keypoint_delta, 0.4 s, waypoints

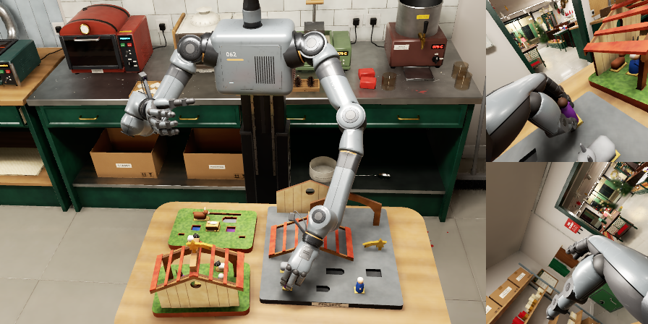R -210 649 1096, 94 -17 -29, -31 -13 -94, 96, tips 17 -13 122, 29 106 123, 6 107 125, -18 107 121. L 52 1194 958, -33 94 -5, 35 18 92, 17, tips 17 -27 124, 25 -61 125, 6 -61 124, -13 -40 63. Base. Camera 1251, -4 60 80, 100 7 0

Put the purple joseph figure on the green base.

L501478500494497486504502513t502487497i499508497m500504499r500500495 B500500500
